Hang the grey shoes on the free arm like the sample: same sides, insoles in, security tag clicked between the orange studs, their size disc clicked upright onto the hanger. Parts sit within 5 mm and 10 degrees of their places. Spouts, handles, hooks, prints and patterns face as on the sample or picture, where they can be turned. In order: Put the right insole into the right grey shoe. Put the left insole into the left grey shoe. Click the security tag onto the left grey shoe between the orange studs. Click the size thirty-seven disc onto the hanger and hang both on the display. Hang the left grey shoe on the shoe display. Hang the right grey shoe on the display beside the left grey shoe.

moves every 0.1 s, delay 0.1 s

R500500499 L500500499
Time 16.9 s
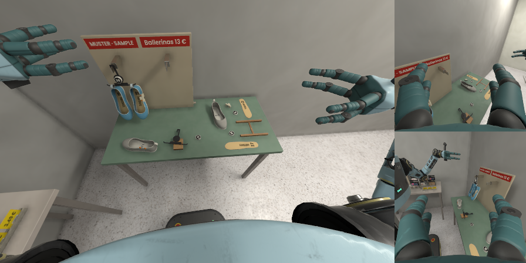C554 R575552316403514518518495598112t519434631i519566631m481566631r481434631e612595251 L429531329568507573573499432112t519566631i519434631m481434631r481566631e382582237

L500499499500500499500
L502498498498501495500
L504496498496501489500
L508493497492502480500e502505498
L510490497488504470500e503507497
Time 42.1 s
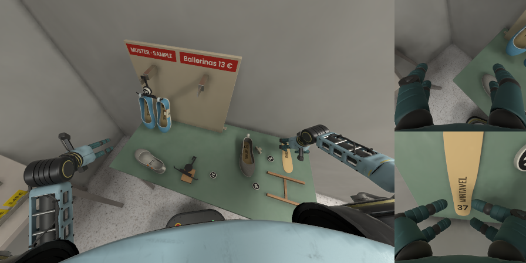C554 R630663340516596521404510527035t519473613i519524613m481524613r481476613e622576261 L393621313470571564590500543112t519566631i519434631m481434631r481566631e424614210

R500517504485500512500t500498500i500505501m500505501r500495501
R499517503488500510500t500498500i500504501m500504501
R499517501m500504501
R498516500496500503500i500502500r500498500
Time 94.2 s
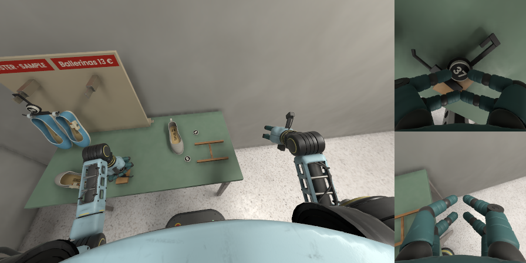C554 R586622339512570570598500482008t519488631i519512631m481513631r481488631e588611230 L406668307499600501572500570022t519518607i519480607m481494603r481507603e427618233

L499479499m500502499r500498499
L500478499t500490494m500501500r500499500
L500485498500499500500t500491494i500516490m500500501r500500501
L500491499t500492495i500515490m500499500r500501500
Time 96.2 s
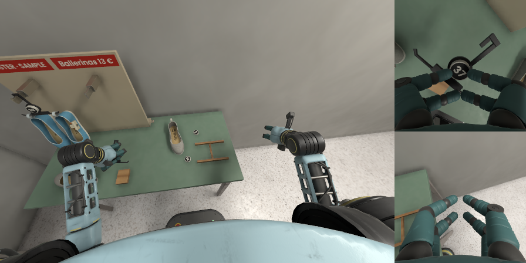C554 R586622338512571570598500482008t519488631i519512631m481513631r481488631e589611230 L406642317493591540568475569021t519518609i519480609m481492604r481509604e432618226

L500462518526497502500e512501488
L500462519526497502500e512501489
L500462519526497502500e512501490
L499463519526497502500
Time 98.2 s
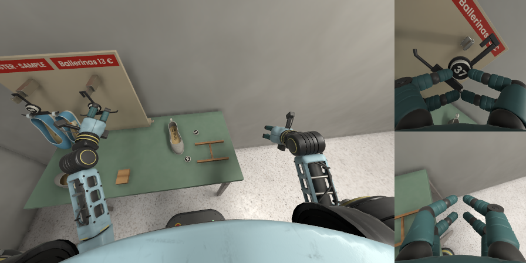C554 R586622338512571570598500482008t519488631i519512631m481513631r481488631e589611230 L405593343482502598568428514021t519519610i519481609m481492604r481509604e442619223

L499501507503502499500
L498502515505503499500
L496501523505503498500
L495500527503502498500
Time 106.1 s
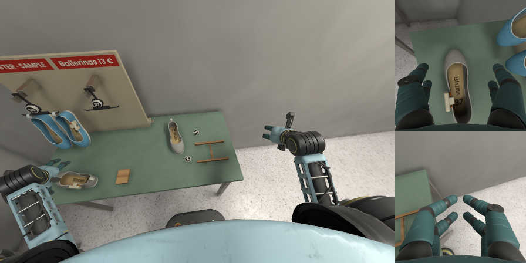C554 R586621339512571570598500482008t519488631i519512631m481513631r481488631e589611230 L346645294452582530519477595112t519566631i519434631m481435631r481565631e424616223

L499502500498499497500t500487504i500520505m500520505r500481505
L497505502495498494500t500495500i500505500m500505500r500495500
L497507503492498490500t500494501i500510502m500510502r500490502
L495510504490497487500t500485501i500523501m500523501r500476501
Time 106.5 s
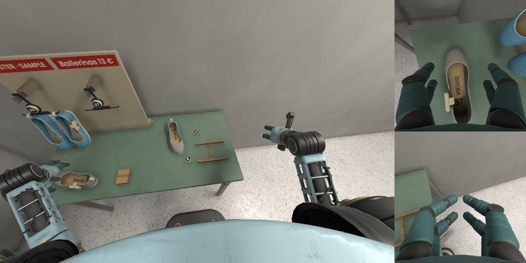C554 R586621339512571570598500482008t519488631i519512631m481513631r481488631e589611230 L345646294454585527517479596097t519558633i519444633m481445633r481555633e423616224

L495512505488497484500t500499500i500501500m500501500r500499500
L494513505486496483500t500493500i500510500m500510500r500490500
L494513505486496483500t500511497i500483496m500483496r500517496
L494516504487496484500
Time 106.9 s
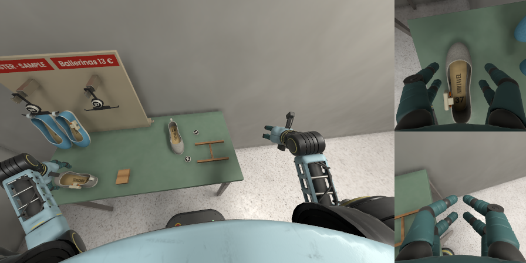C554 R586621338512571570598500482008t519488631i519512631m481513631r481488631e589611230 L344650295469594514511489599080t519551633i519454634m481455634r481545634e415613233

L495522503490497487500
L497527502493498491500
L499530501
L500528500
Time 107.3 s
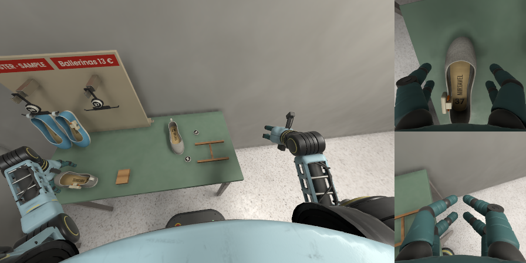C554 R586621338512571570598500482008t519488631i519512631m481513631r481488631e589611230 L343658296482598502507499600104t519560631i519440631m481440631r481559631e409609242

L501524499
L501518499
hold
hold
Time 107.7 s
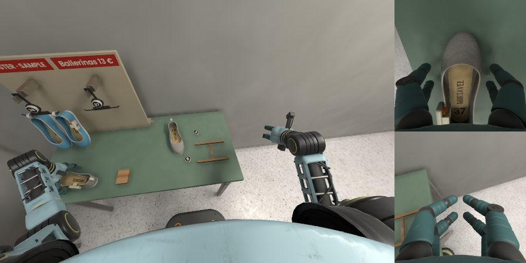C554 R586621338512571570598500482008t519488631i519512631m481513631r481488631e589611230 L343665296483599501506500600105t519560631i519440631m481440631r481560631e409608244

hold
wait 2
Lt500488500i500512500m500512500r500488500
hold
Lt500488500i500511500m500512500r500488500
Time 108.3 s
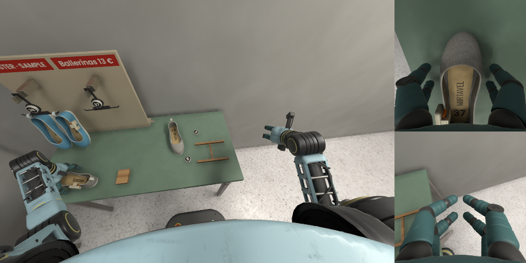C554 R586621338512571570598500482008t519488631i519512631m481513631r481488631e589611230 L343666296483598502507500600100t519558631i519442631m481442631r481558631e409608244

Lt500488500i500511500m500511500r500489500
Lt500488500i500512500m500512500r500488500
Lt500498500i500511500m500512500r500489500
Lt500504500i500499500m500501500r500489500
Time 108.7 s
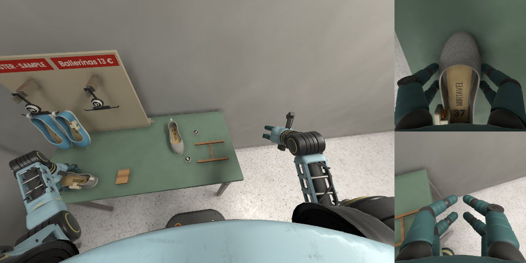C554 R586621338512571570598500482008t519488631i519512631m481513631r481488631e589611230 L343666296483598502507500600071t519542631i519455631m481456631r481543631e409608244

Lt500499500i500501500m500500499r500497500
Lt500486499i500516499m500516498r500484498
Lt500475496i500534494m500533493r500469492
Lt500470493i500545487m500544487r500459485
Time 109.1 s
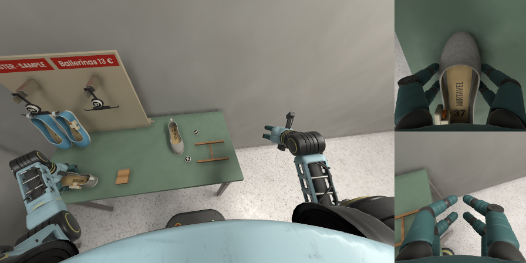C554 R586621338512571570598500482008t519488631i519512631m481513631r481488631e589611230 L343666296483598502507499600069t519542631i519457631m481459631r481537631e409608244

L501499499t500472494r500460486
L501494499i500541488
L501486499r500462487
L502477500500503501500e497500494
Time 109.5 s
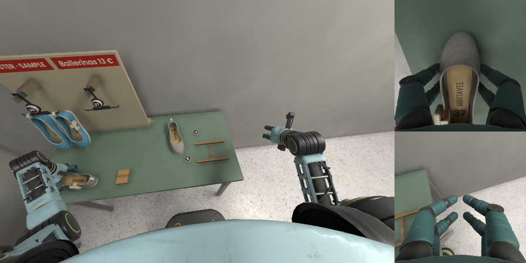C554 R586621338512571570598500482008t519488631i519512631m481513631r481488631e589611230 L343666296483598502507500600063t519538630i519460631m481462631r481534631e409608244

L506472502500508501500
L509474505500514502500
L513481507501519503500
L515489508500523503500
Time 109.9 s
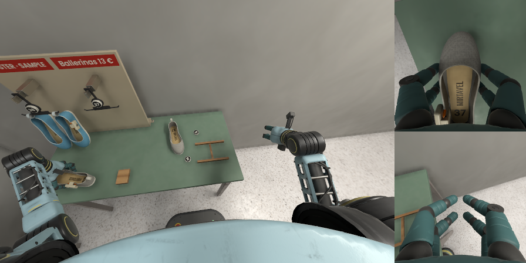C554 R586621338512571570598500482008t519488631i519512631m481513631r481488631e589611230 L344659297481598503513500599064t519539630i519459631m481461631r481535631e409609242

L516494508500525503500
L517495508500526503500
L516496508501526504500
L517496508501525504500
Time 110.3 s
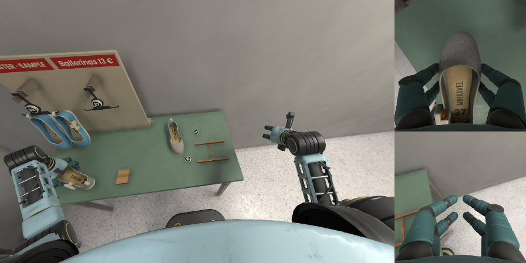C554 R586621338512571570598500482008t519488631i519512631m481513631r481488631e589611230 L349656300479597508538501593066t519540630i519458631m481460631r481536631e410610238

L516496508501525504500
L517495508501525503500
L516495508500526504500
L516496508500525504500e496499486
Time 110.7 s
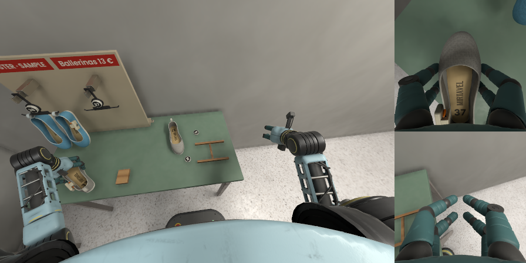C554 R586621338512571570598500482008t519488631i519512631m481513631r481488631e589611230 L353655303478596515561502579067t519540630i519458631m481460631r481536631e411611234

L516496508500525505500
L517496508500525505500
L517495508500525505500
L516496508500525506500
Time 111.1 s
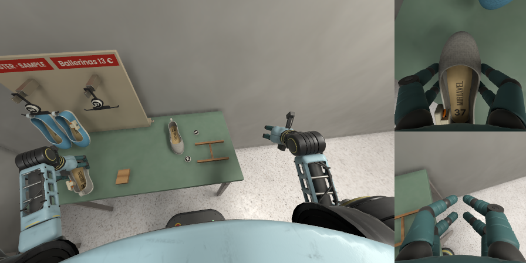C554 R586621338512571570598500482008t519488631i519512631m481513631r481488631e589611230 L358654306478595521580506559067t519540630i519458631m481460631r481536631e410611229

L516495509500525506500
L516496508500525506500
L516495508500525507500
L516496508500525507500
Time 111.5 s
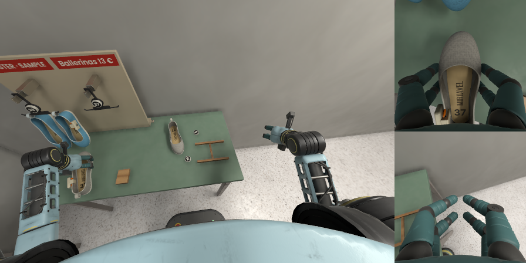C554 R586621338512571570598500482008t519488631i519512631m481513631r481488631e589611230 L363652309478594526593512535067t519540630i519458631m481460631r481536631e409610226

L517496508500525508500
L517496509500524508500
L516496508500524509500
L516496509501524509500
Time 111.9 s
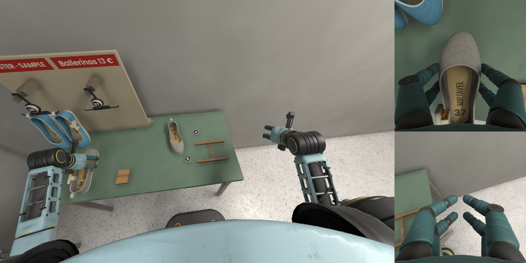C554 R586621338512571570598500482008t519488631i519512631m481513631r481488631e589611230 L368652312478592532597520509067t519541630i519458631m481460631r481536631e407609223

L516496508501524509500
L516496508500524509500
L516495508500524510500e489491493
L516496508500524510500
